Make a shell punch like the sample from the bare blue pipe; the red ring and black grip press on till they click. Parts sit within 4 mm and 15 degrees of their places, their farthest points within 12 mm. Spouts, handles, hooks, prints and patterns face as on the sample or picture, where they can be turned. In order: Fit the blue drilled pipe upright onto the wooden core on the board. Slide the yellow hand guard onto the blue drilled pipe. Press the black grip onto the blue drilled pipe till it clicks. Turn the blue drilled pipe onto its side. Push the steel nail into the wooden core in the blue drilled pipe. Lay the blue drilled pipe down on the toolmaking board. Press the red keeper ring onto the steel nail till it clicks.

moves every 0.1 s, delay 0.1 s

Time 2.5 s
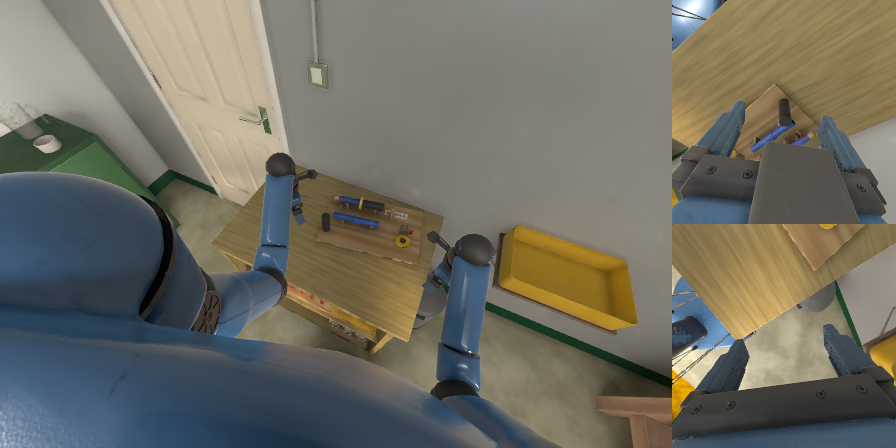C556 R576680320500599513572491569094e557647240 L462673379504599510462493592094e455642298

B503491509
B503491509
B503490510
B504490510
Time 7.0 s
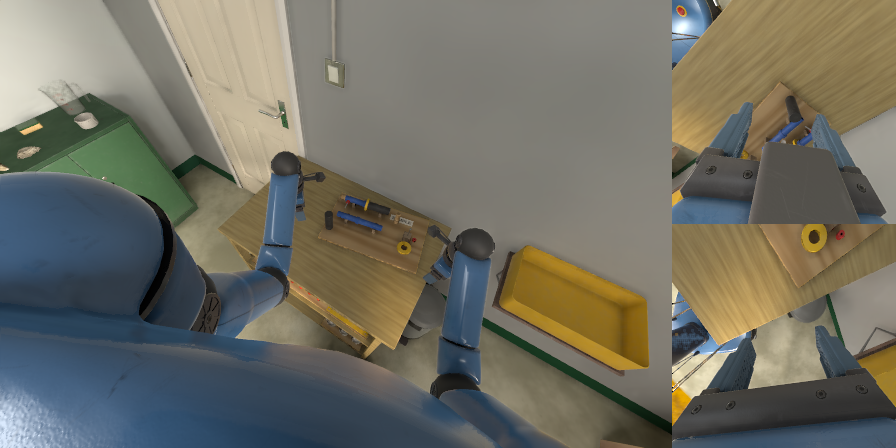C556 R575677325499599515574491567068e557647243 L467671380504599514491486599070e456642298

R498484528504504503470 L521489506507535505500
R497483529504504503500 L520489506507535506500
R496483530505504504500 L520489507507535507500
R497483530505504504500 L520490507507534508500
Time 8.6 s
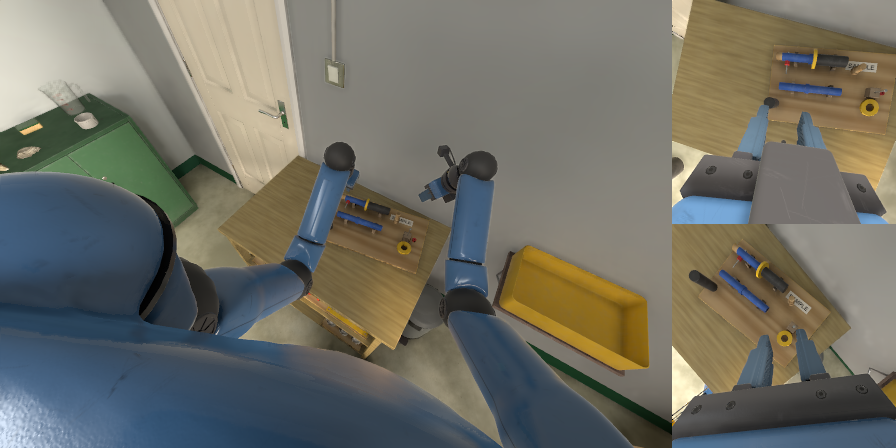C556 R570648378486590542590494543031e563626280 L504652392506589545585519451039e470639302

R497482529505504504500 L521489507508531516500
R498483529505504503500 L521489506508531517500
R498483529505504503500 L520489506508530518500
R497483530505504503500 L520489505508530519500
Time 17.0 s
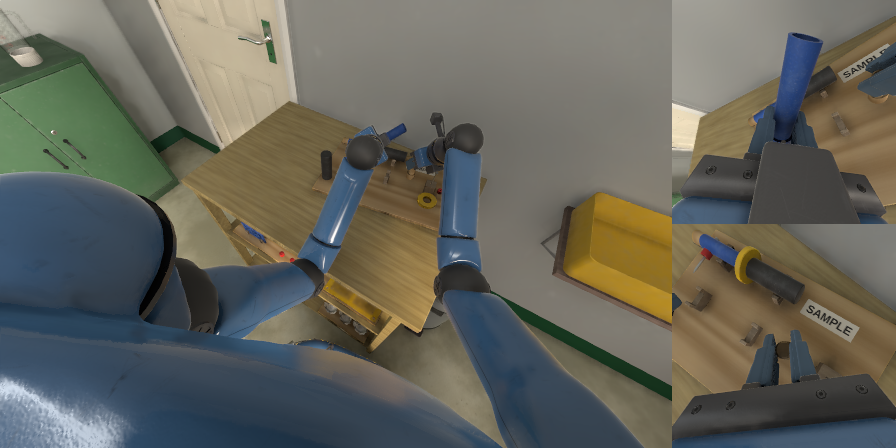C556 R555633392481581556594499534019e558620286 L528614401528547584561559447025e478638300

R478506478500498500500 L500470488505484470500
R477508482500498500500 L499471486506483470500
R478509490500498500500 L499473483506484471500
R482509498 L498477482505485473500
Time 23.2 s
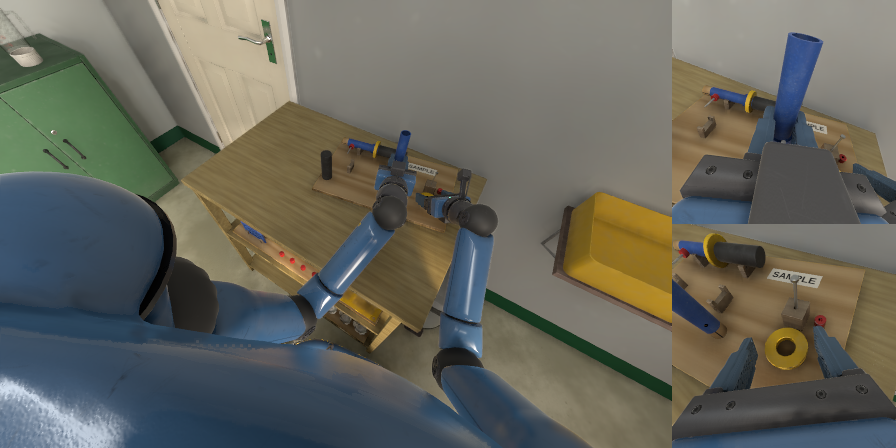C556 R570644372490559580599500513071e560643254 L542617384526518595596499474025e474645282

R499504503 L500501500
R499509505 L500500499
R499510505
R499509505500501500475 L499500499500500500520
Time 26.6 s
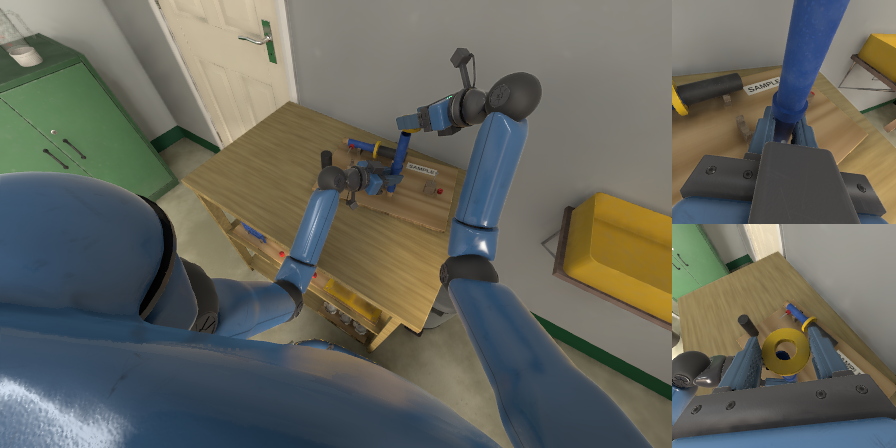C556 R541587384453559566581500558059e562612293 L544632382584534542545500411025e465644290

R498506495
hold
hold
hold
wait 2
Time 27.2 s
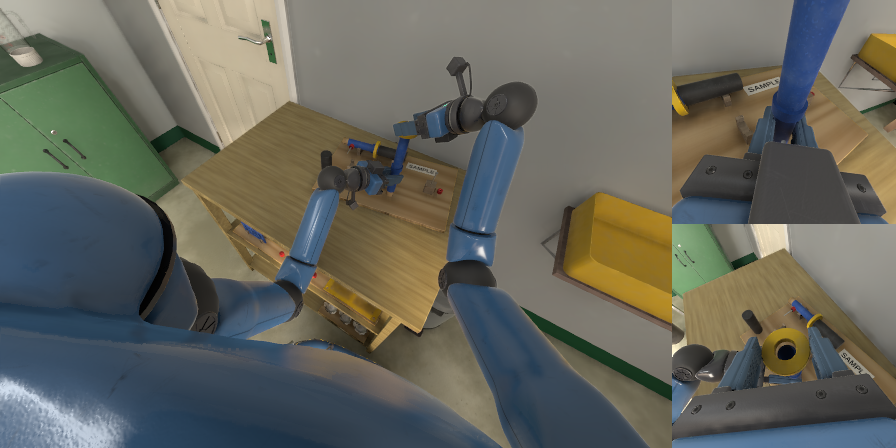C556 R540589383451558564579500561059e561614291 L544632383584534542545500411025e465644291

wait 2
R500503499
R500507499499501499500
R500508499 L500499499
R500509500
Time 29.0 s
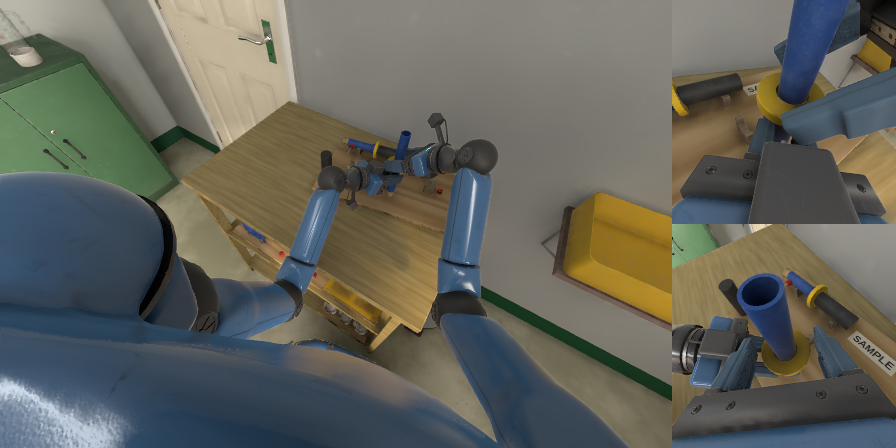C556 R540617383452559564580500560072e560627279 L544632382584534542545500411025e465644291

hold
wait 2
R505497493
R510493485
R511490481
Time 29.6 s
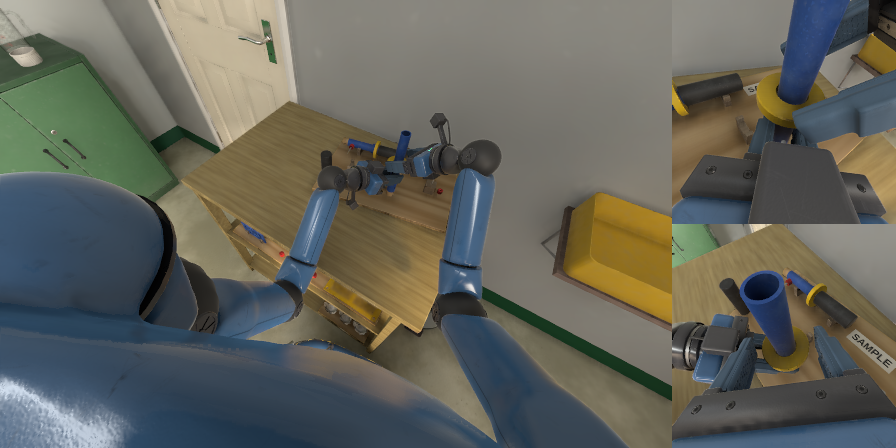C556 R541616380452559564580500560072e560627278 L544632382584534542545500411025e465644290

R509488478500499500474
R498483475499498499500
R484477474498498499500
R469476482498497498500
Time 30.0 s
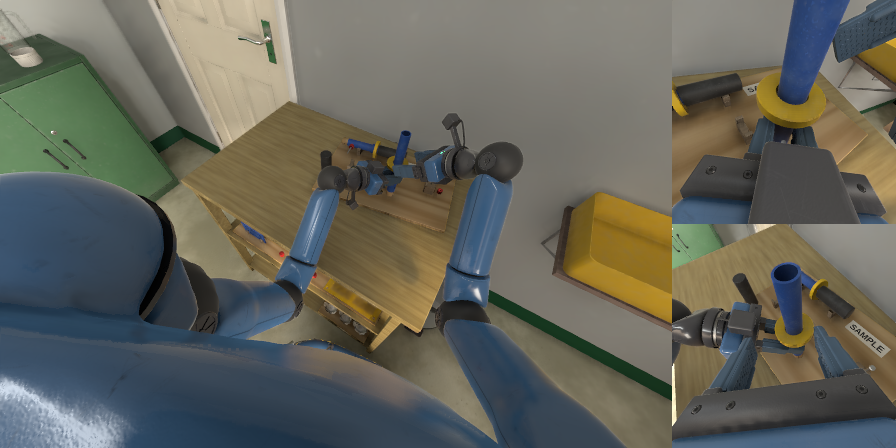C556 R542610370451560563579500561072e561629276 L544632382584534542545500411025e465644291

R459477494498496498500
R456484508498497498500
R455492519498497498500
R457498526498496499500
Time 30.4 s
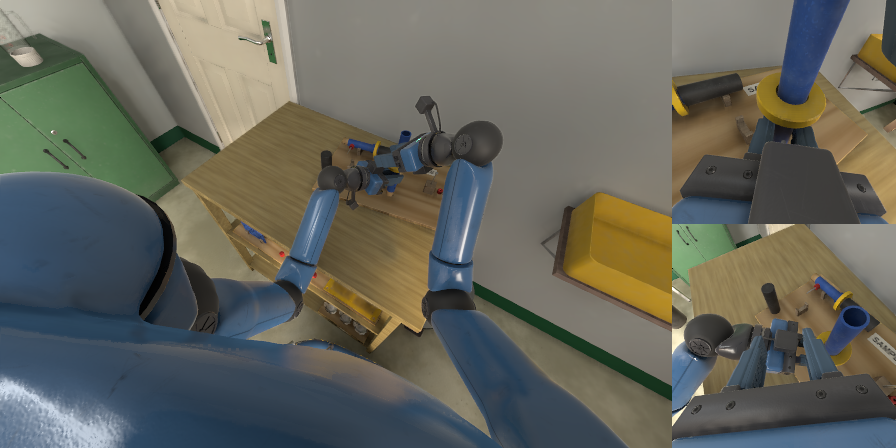C556 R525602370450564559576499565046e554625282 L544632382584534543545500411025e465644291

R460502529498497499500
R462508531498497498500
R463512532498497498500
R466517532499497498500
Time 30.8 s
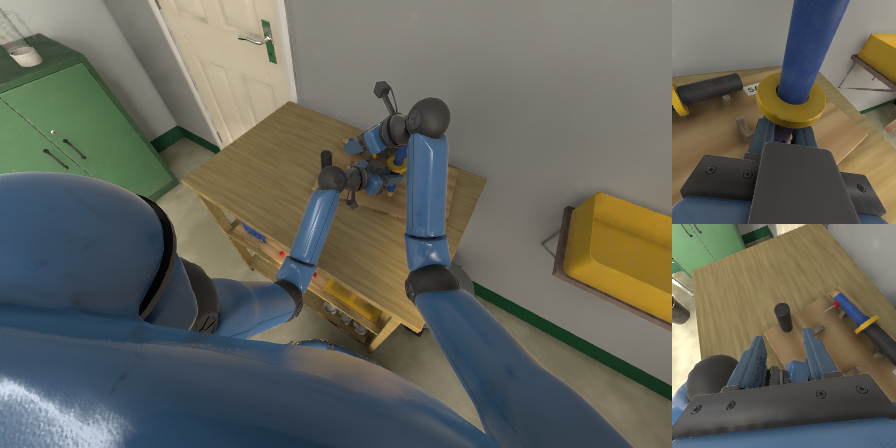C556 R505605385449567553572500569046e543614291 L544632382584534543545500411025e465644291

R469523532499497498500
R474529528499497499500
R479532522499497499500
R488528514499498499500
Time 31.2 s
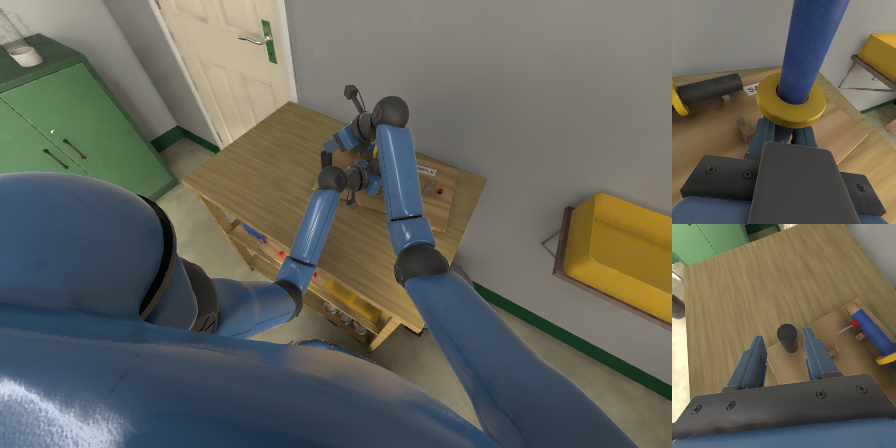C556 R494615396448570549569500572046e538608295 L544632382584534543545500411025e465644290

R494521507
R499511503
R500503500500500500500
hold
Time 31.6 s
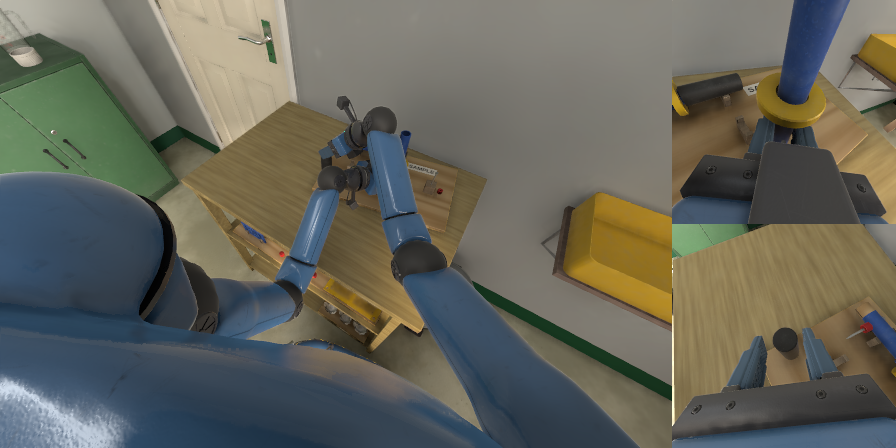C556 R491623399448570548568500573046e536606296 L544632382584534542545500411025e465644290

hold
R498506502
R496512504
R495514505
R495514505500500499500
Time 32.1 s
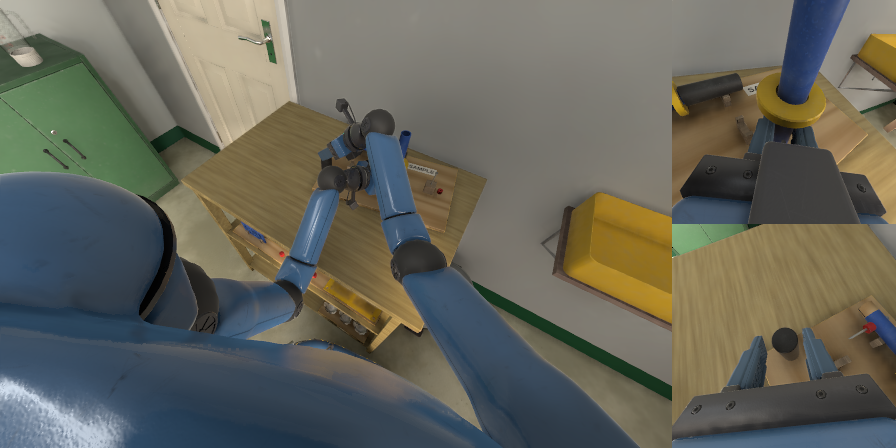C556 R490626400448571548568500574046e536605297 L544632382584534542545500411025e465644291

R495513504
R495511503500501500475
R497507502
hold
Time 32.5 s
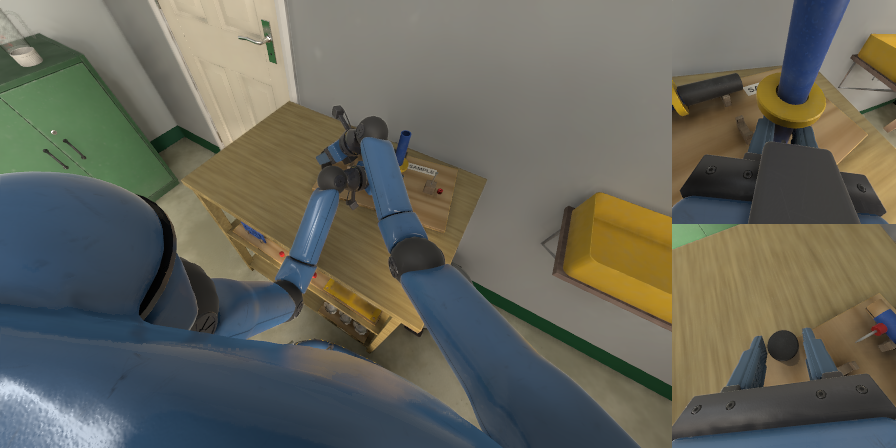C556 R488631402449571548568500573046e535604297 L544632382584534542545500411025e465644290

hold
hold
hold
hold
R500491499
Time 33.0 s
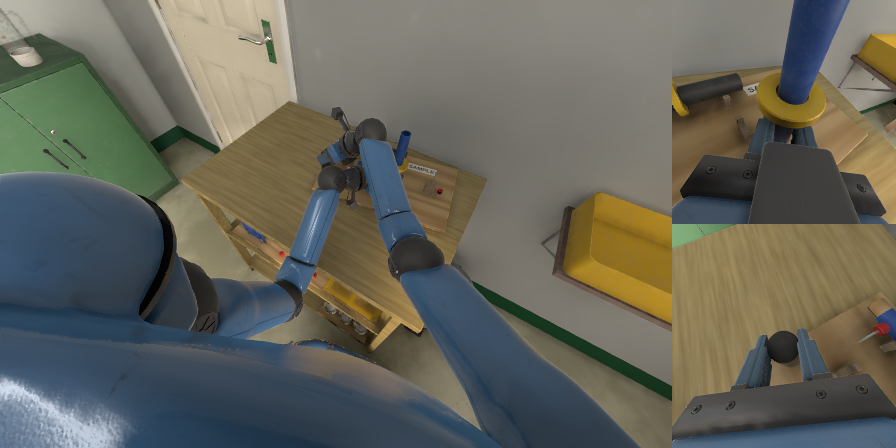C556 R488632402449571548568500573034e535604297 L544632382584534542545500411025e465644290

R501481499
R505469498500502500500
R510460496500504500500
R518454494500506500500
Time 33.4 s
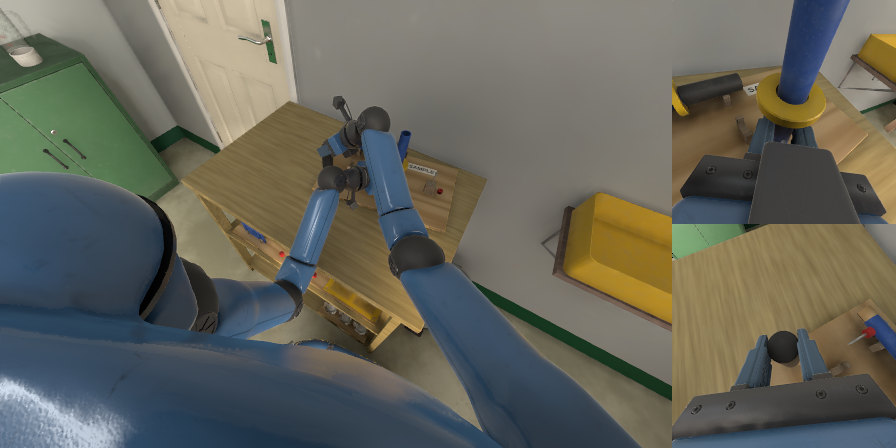C556 R489622402450571549570500571034e535603297 L544632382584534542545500411025e465644290

R524453492500506500500
R528455490500506500500
R531457489500506500500
R533459488500506500500
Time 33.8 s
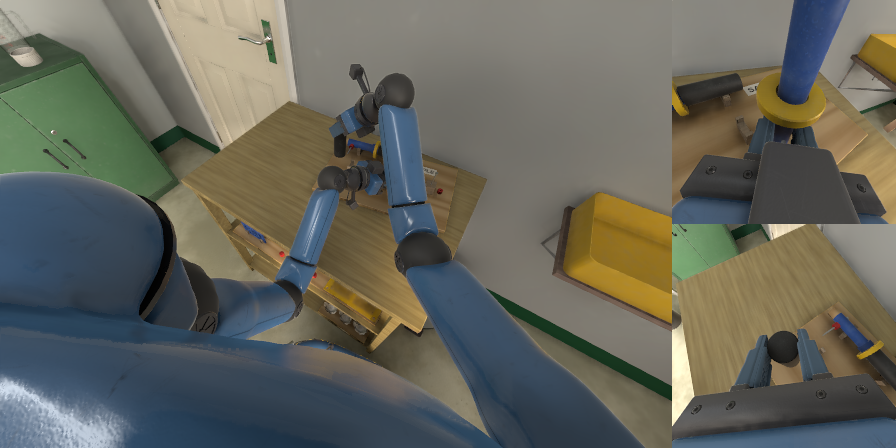C556 R502599397455571555577500564034e539601299 L544632382584534542545500411025e465644291

R534460487499506500500
R536461487499506500500
R538462486500506500500
R540465485500506500500
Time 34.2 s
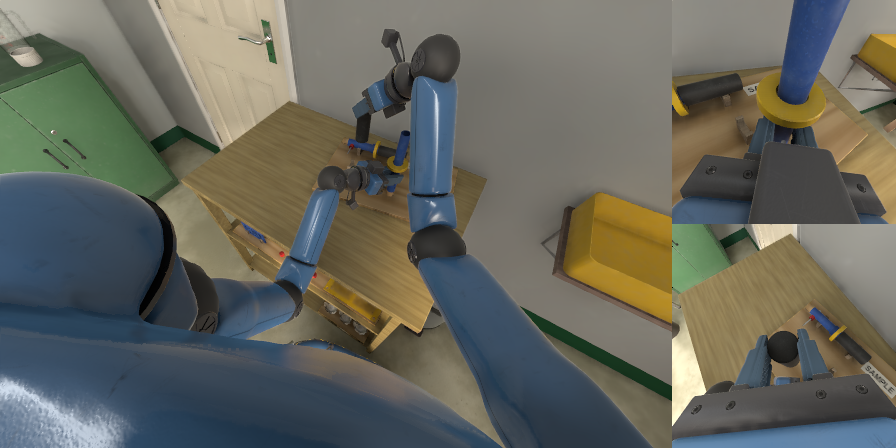C556 R516584392460571558582500557034e544599301 L544632382584534542545500411025e465644291

R541467485500506500500
R541473485499506500500
R539482485499506500500
R529496490500504500500
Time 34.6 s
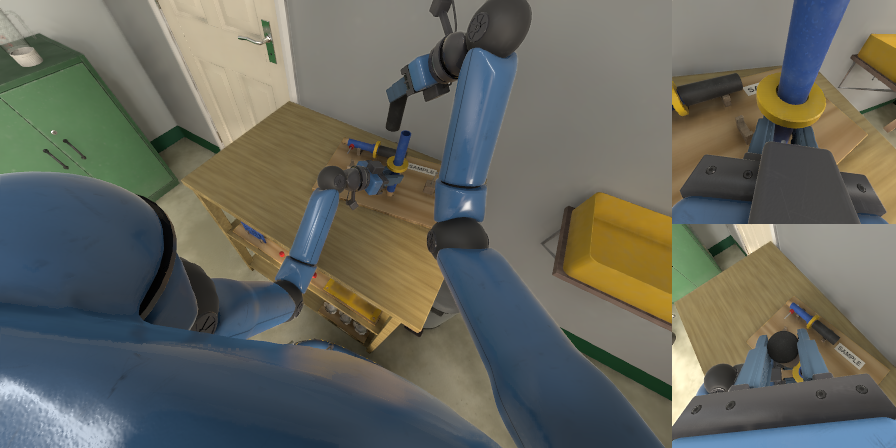C556 R536570385466571562588501548034e554594303 L544632382584534542545500411025e465644291

R516508495500503500500
R506507498
R501502499
hold
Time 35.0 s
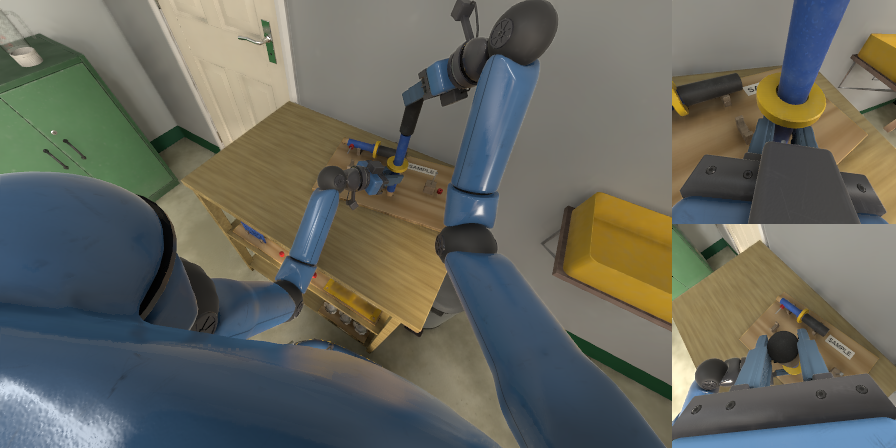C556 R540572383467571563589501545034e557597302 L544632382584534542545500411025e465644290

hold
R499503499
R499507499501499499500
R500509500
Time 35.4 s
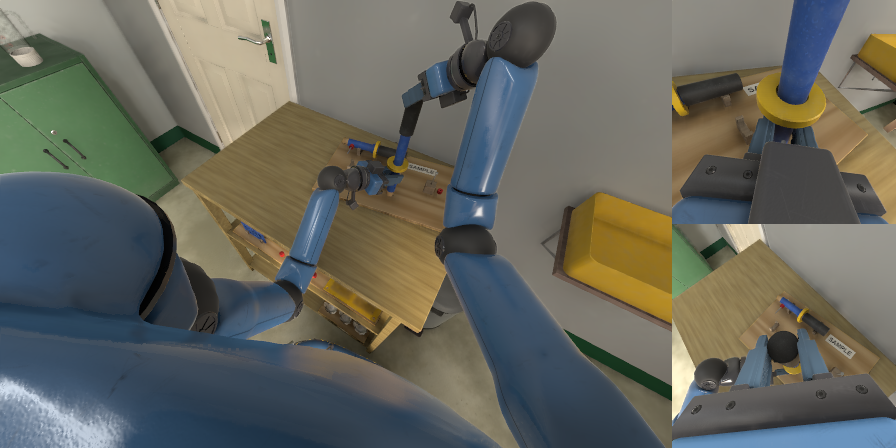C556 R540574383467571563589500546034e556598302 L544632382584534542545500411025e465644291

R500510500
R500519500
R500527499
R500531499
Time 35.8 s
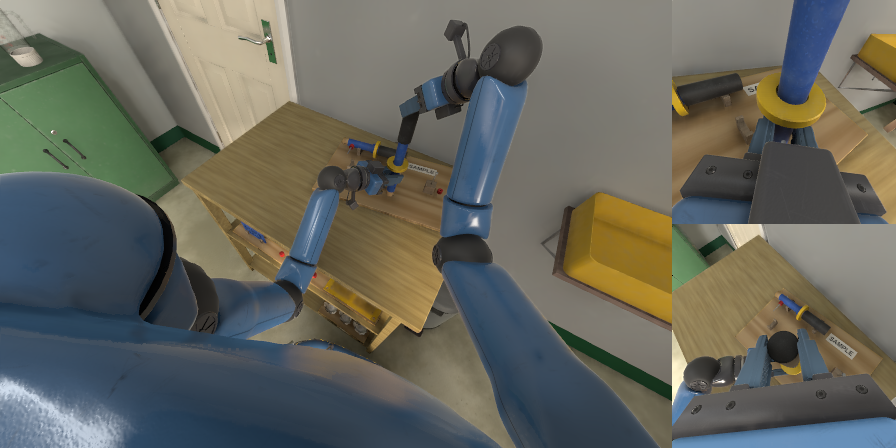C556 R540583383468571563589500546034e556605298 L544632382584534542545500411025e465644291

R500532500
R500530500
R500527499
R500521499499500500500
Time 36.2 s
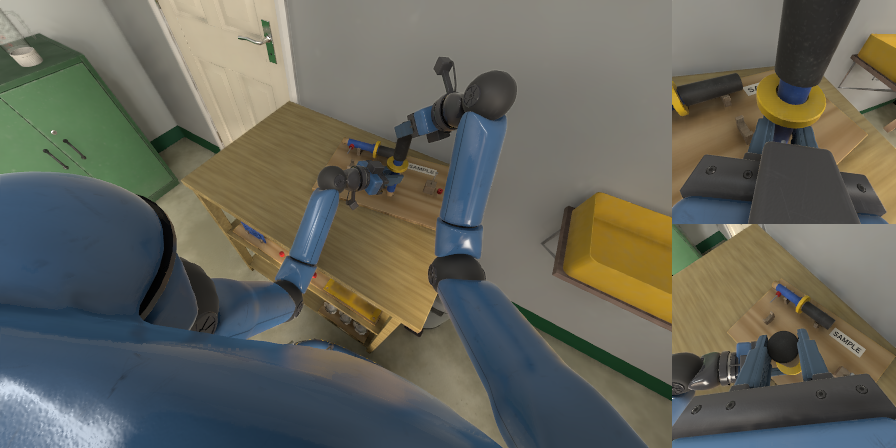C556 R540596383468571563589500546034e556614292 L544632382584534542545500411025e465644290

R499516500498500499500
R499515500497500499500
R500520500496501499500
R501521501
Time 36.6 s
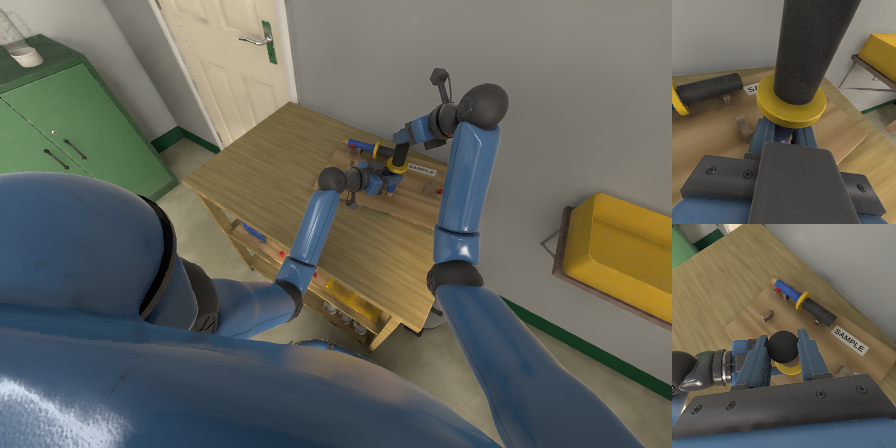C556 R540598383468571563589499546034e556615292 L544633383584534543545501411025e465645291

hold
R500515502496500499500
R500510502497500500500
R500506502498500500500
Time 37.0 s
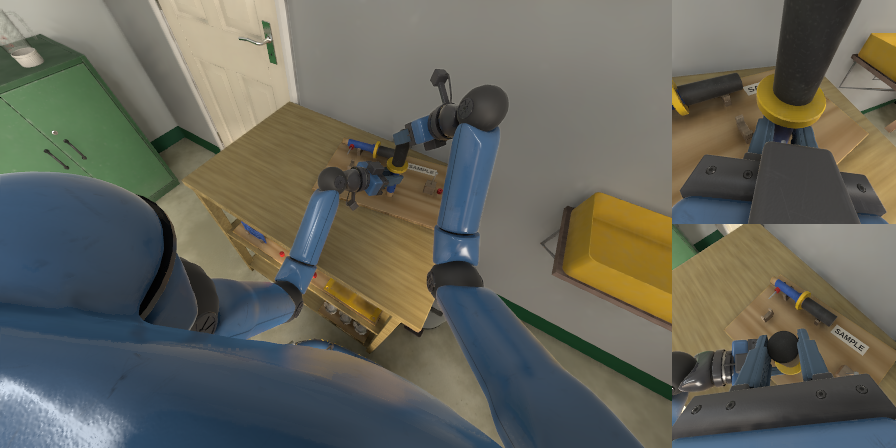C556 R540598383468571563589500546034e556615292 L544632383584534543545501411025e465645291

R500503501499500500512
R499501501500499500500
hold
R500500500
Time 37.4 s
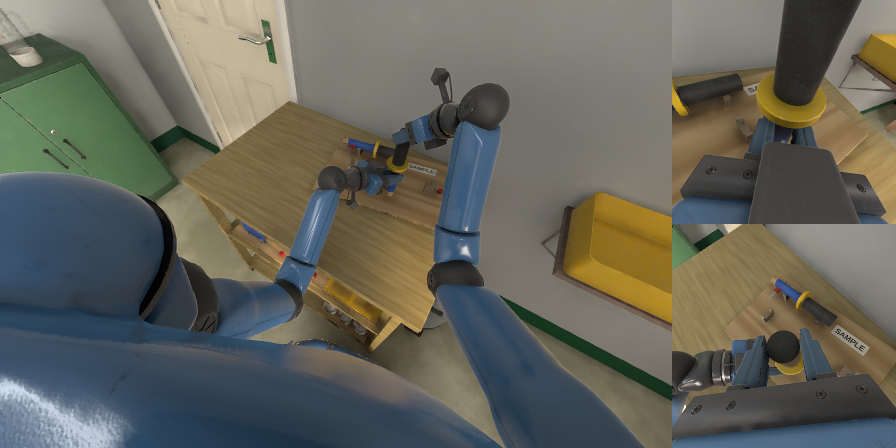C556 R540598383467571563589500546046e556614291 L544632382584534543545500411025e465644290

hold
hold
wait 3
R504496492 L500494500498500499500
R508493483 L499488499494499496500
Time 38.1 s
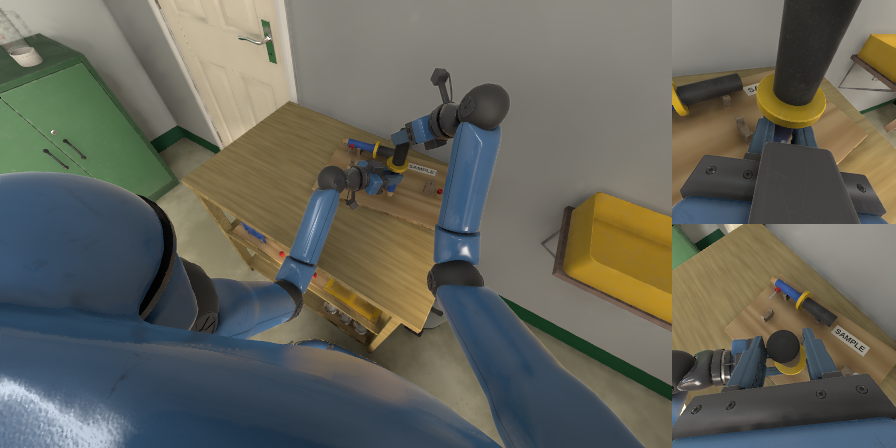C556 R540598383467571563589500547046e556615291 L544632382584534542545500411025e465644291

R512492478 L497487499485498490500
R515494477501500500472 L495490500476497484500
R522505486501500501500 L492493502472497481500
R530517497502500502500 L489496503471497481500
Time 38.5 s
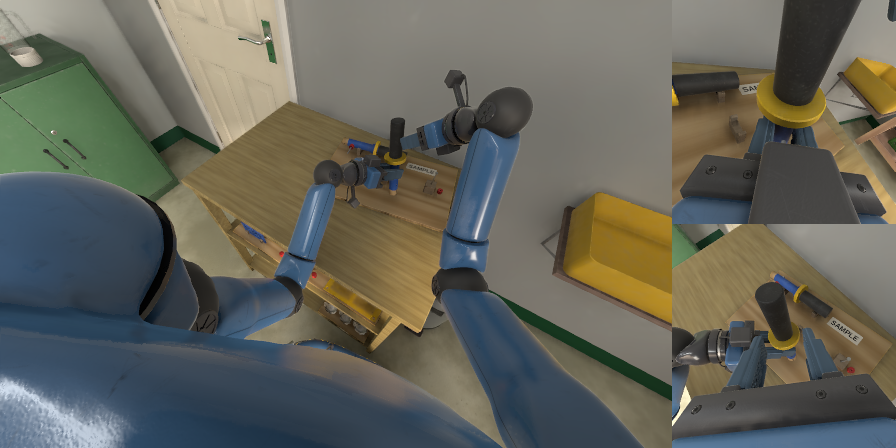C556 R546595374467570564589499546046e561619288 L542627383588529537545467417025e464643294

R535527505503500503500 L489498504470497480500
R536532510503500504500 L489499504470496480500
R535534512503501504500 L489501504470496481500
R533535513503501504500 L489501504471497480500
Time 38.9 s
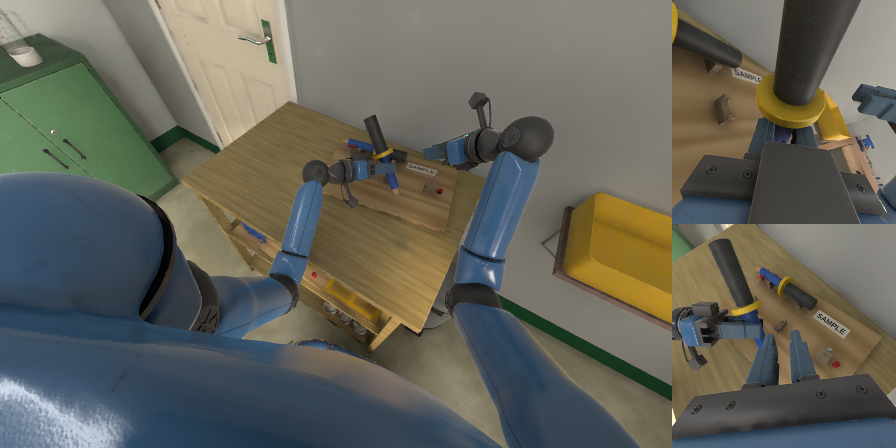C556 R562608376464566566589502546018e569624280 L537626384594517531532422446025e461644294

R529535515503500503500 L488501504471496480500
R524535516503500503500 L488502504471496481500
R515528513503501502500 L491502504477497485500
R507519508502501501500 L494501503484498489500
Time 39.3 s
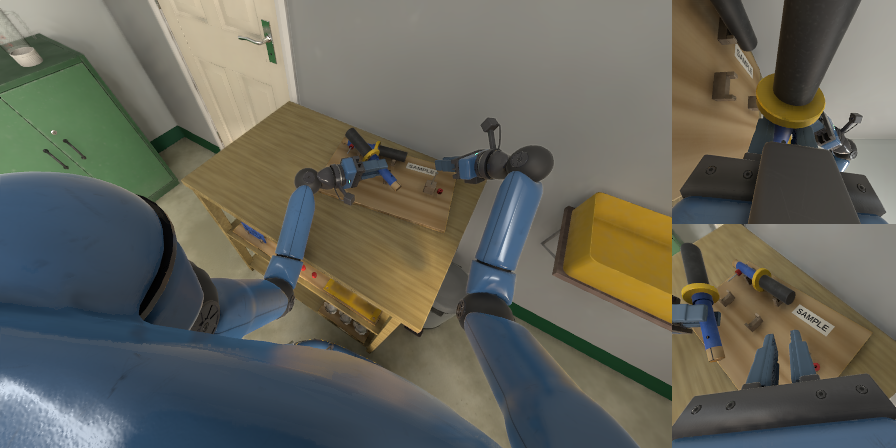C556 R573622382461561569589505546018e572626277 L533627386595504531509402483025e459645292

R501509504 L497500501491499494500
hold
hold
hold
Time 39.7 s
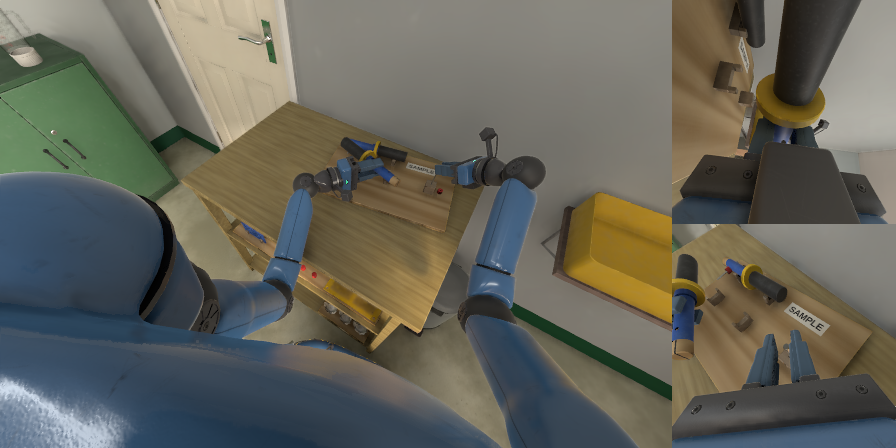C556 R575627385461560570589505546018e573627276 L531627387594499533499400499025e459645291

hold
R500500500
R499502501501500500500
R498505502
R498508503501500500500
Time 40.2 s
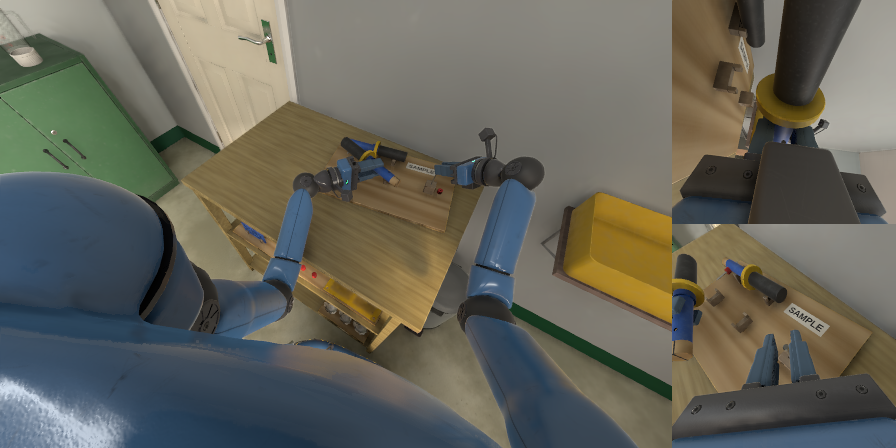C556 R574628385461559571589505546018e572627276 L531627387594499533499400499025e459645291

R498508504
R498506503501500500482
hold
R500500500
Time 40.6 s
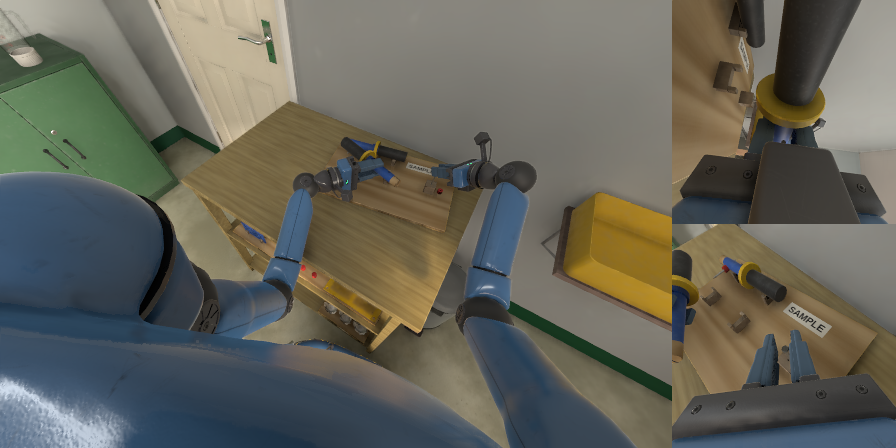C556 R574631387461558571589504546013e572628275 L531627387594499533499400499025e459645291

hold
hold
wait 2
R500492500
R500484500
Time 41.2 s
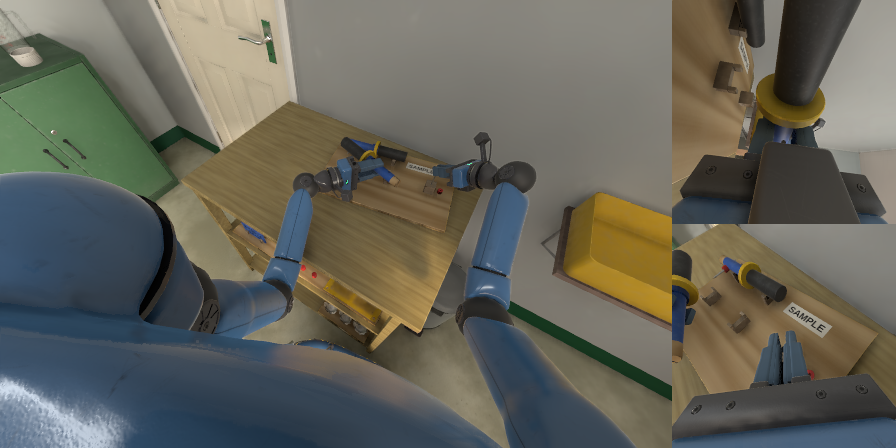C556 R574631387461558571589504546008e572627276 L531627387594499533499400499025e459645291

R500479500
R497476500500499500500
R487473498499497501500
R476471497498496503500
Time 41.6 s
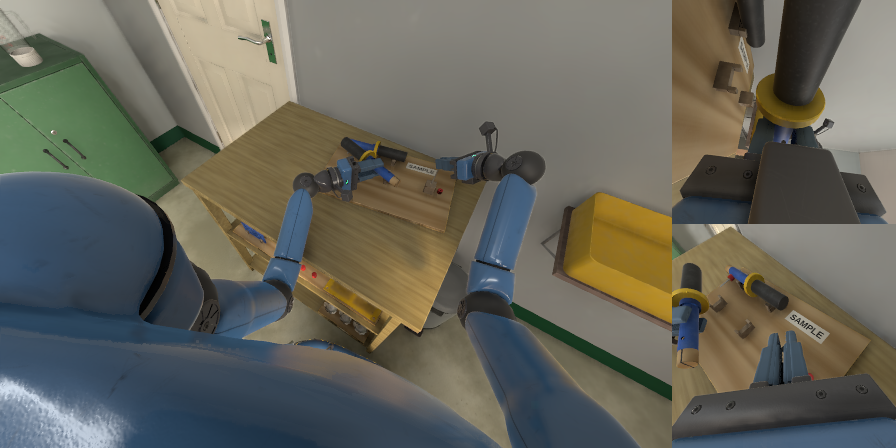C556 R573623387461558571589504546008e572625278 L531627387594499533499400499025e459645291

R468471495498495504500
R462471495498494503500
R460474494497494503500
R459476494498494504500
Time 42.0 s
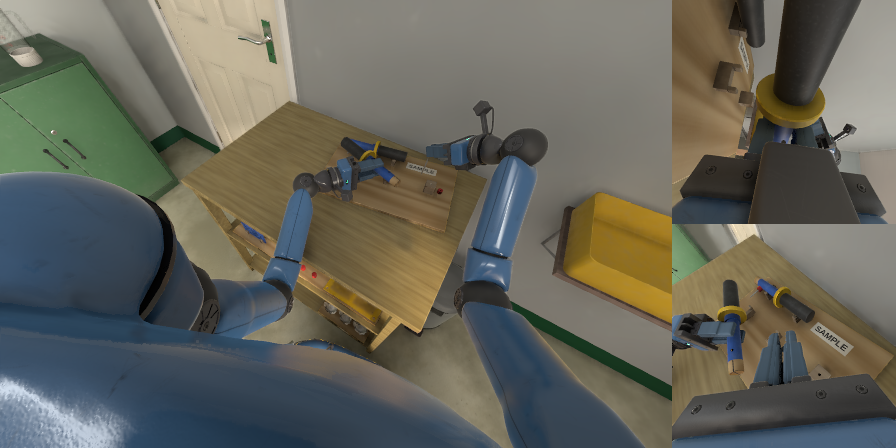C556 R560610385453558566585509552008e570621283 L531627387594499533499400499025e459645291

R459481493498495504500
R462486493498495503500
R472494495499496502500
R482501496499498502500
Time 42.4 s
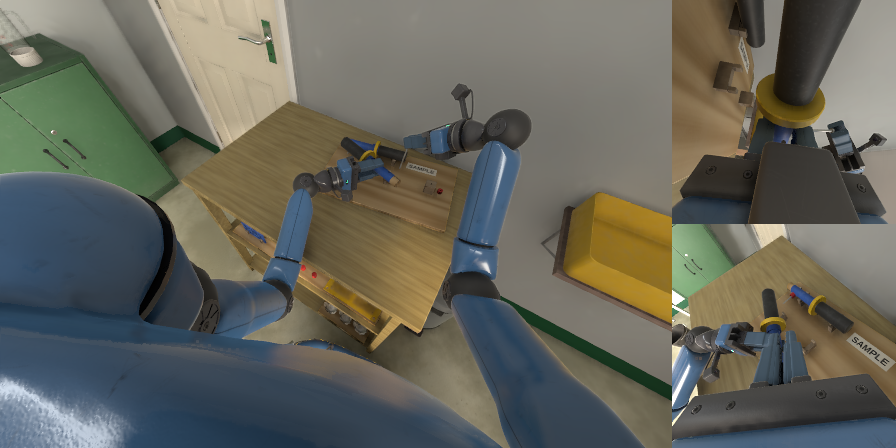C556 R540601382444558559579516559008e563619287 L531627387594499533499400499025e459645291

R492503498
R498501499500499500500
hold
hold
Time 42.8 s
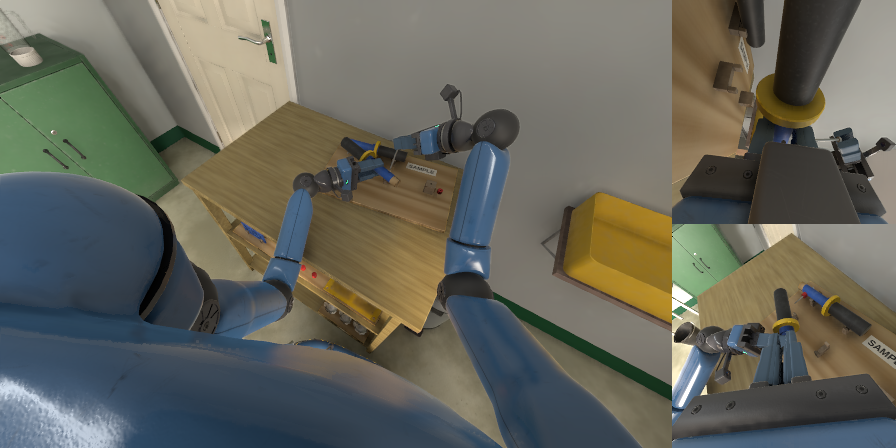C556 R537602381443558558578517560008e562620287 L531627387594499533499400499025e459645291

R500502499
R499505498501501499500
R499507498
R499509499
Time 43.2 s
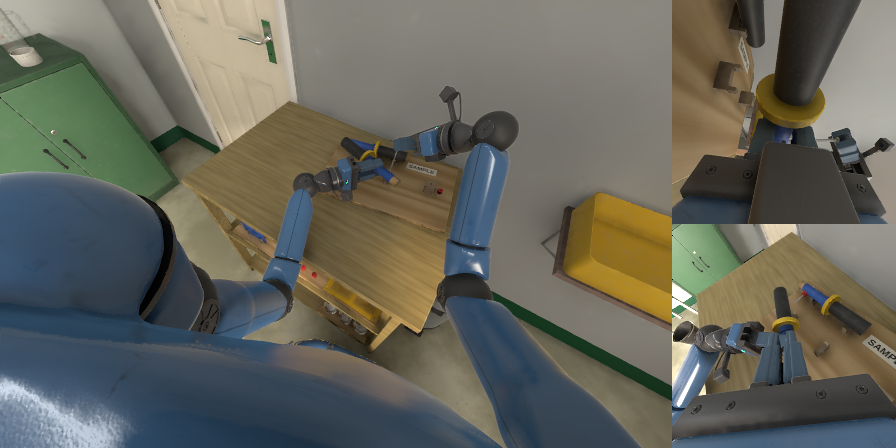C556 R537604381443558559579516560008e561621285 L531628387594499533499400499025e459645291

R499509499
R499508499
R498510499
R498513498
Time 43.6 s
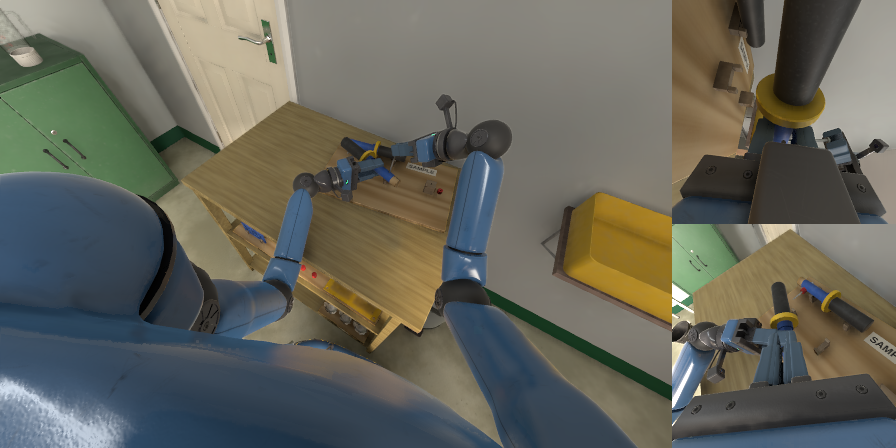C556 R536608381444558559579516560008e561623283 L531627387594499533499400499025e459645291

R498515498
R498516498
R498517498
R498516498
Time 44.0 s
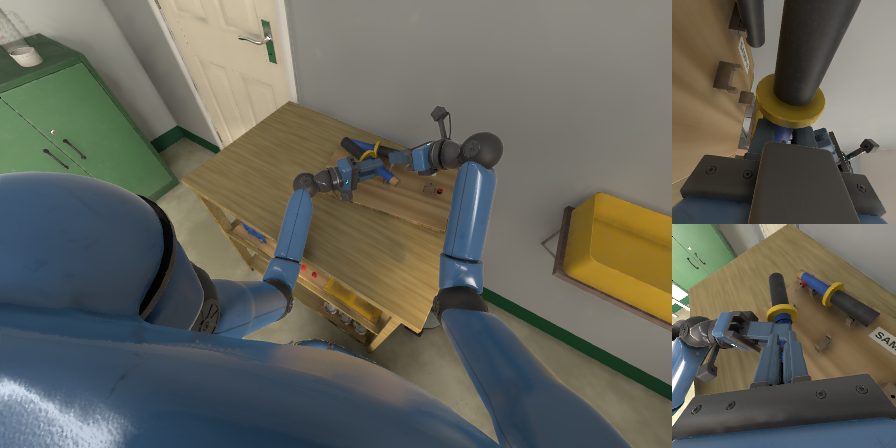C556 R536614380444558559579516560008e560626280 L531627387594499533499400499025e459645291

R498516498
R498514498500500500510
R498508499500500500508
hold
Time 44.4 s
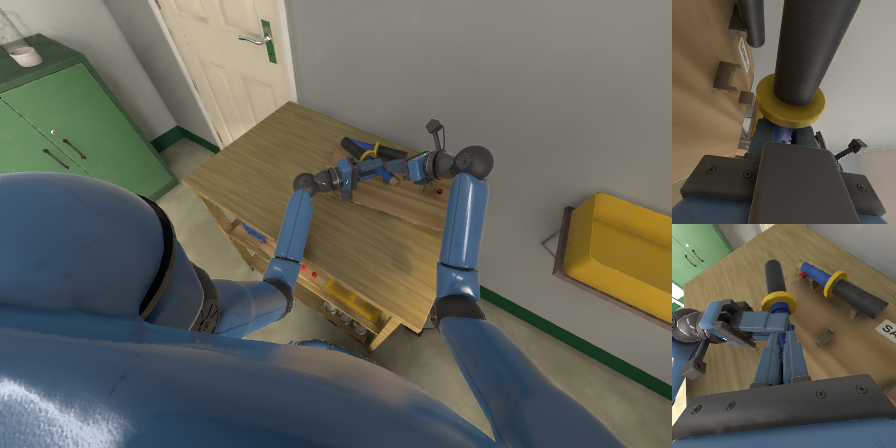C556 R535621379444558559579516560008e559629277 L531627387594499533499400499025e459645291

hold
hold
hold
hold
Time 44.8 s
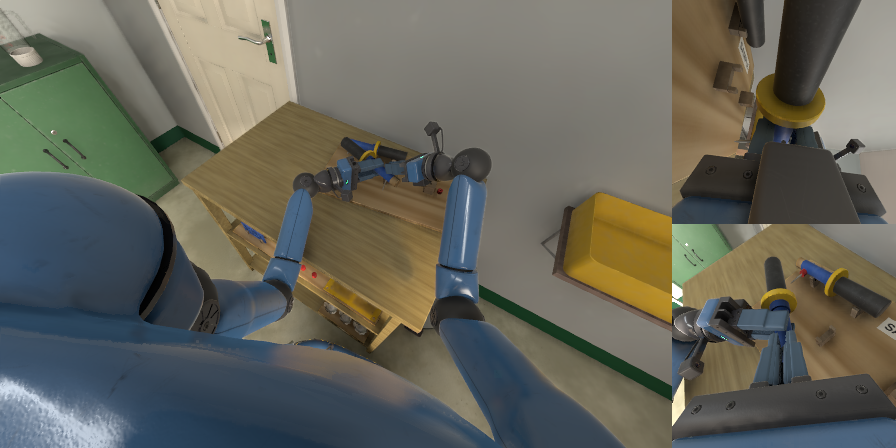C556 R535622379444558559579516560015e559629277 L531627387594499533499400499025e459645291

hold
hold
hold
R502492500
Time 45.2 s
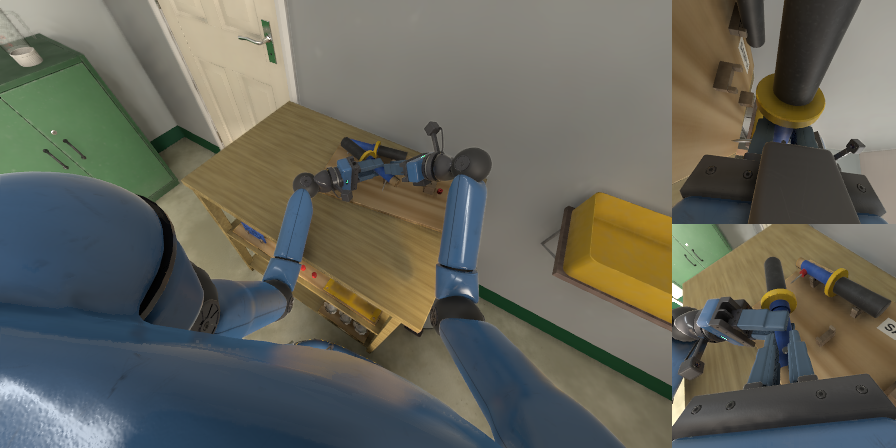C556 R535622379444558559579516560016e559629277 L531627387594499533499400499025e459645291

R505485501501499500509
R516490501502497500500
R529501501502495500500
R541509500503493499500
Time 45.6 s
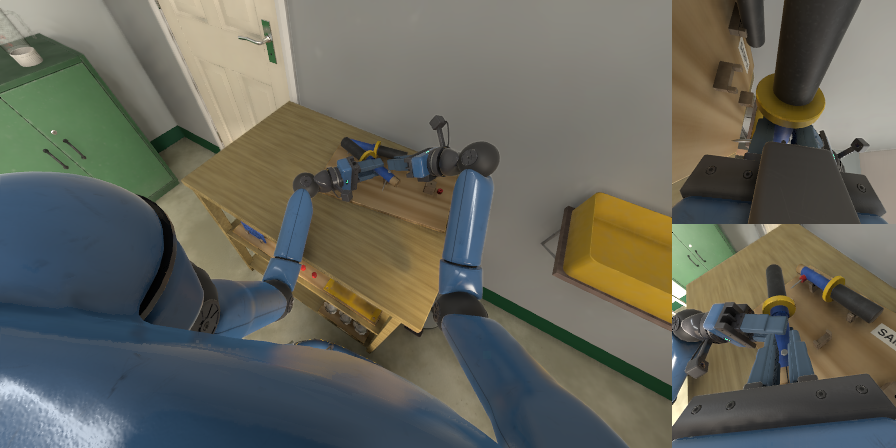C556 R538618380442557559577515562016e561627279 L531627387594499533499400499025e459645291

R546516500505492499500
R547520500505492499500
R546521500505492499500
R545522500505491499500
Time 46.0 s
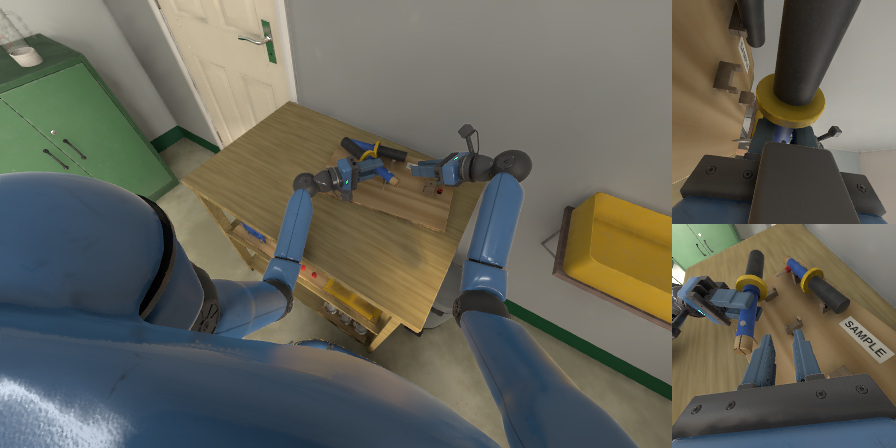C556 R560625380436554554569509572025e574624279 L531627387594499533499400499025e459645291

R544525500504491499500
R541527501504492499500
R536528502504493499500
R524524503504494499500
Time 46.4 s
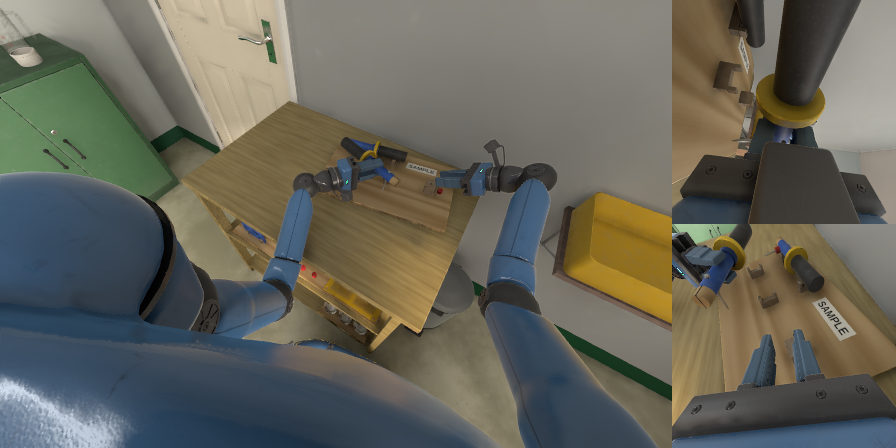C556 R577635380430551550559504580025e582619281 L531627387594499533499400499025e459645291

R511518503503496499500
R503510501
R500503500
hold
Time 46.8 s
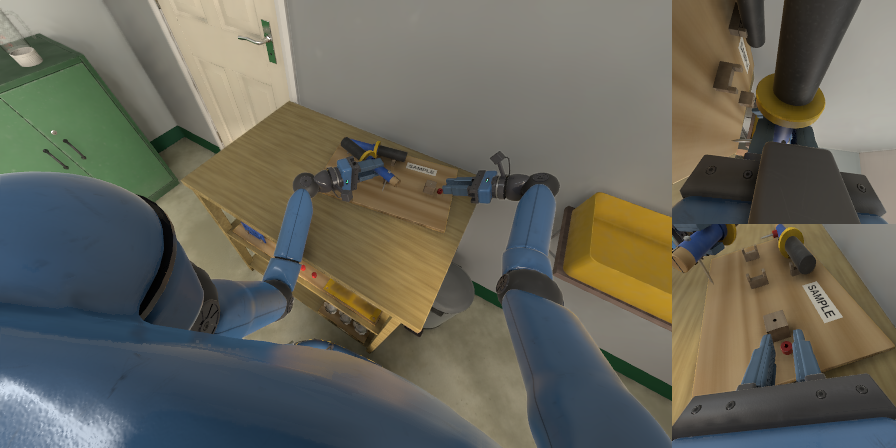C556 R584644381427549547554500584025e588612284 L531628387594499533499400499025e459645291

hold
R497504501
R495509503499500499500
R495510504
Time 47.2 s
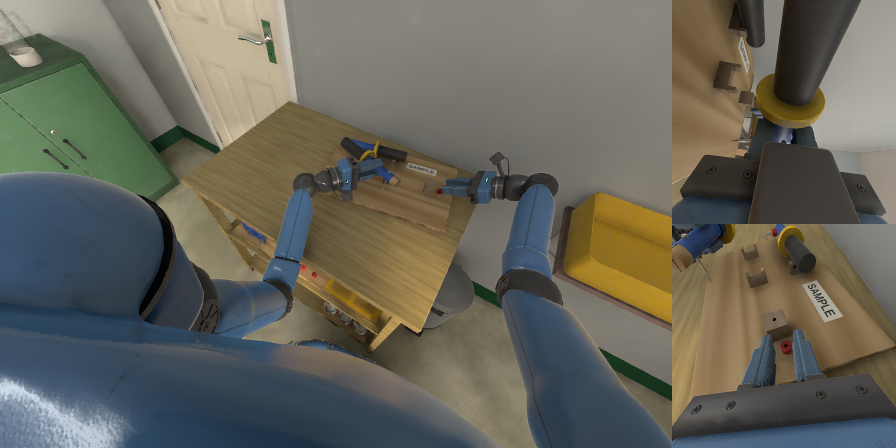C556 R583645382427550547554500584025e587612284 L531627387594499533499400499025e459645291

R495508503500500500481
R497505501
R499502501
hold
